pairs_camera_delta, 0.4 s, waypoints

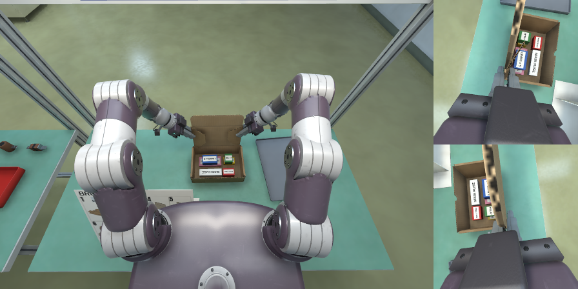R 109 -55 852, -61 41 68, -6 -88 48, 10. L -119 -48 844, 60 36 71, 5 87 -49, 12. Base. Head 0 58. Camera 881, 0 -53 -85

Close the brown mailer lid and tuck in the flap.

R: position x=-1 y=+4 z=+1 rotation rx=+0.1 ry=+0.2 rz=+0.2 grip=-4 | L: position x=+4 y=+6 z=+1 rotation rx=-0.1 ry=-0.1 rz=+0.1 grip=-5 | base forward=+0 left=+0 turn_left=+0.0 | head pan=+0.0 tilt=-0.1
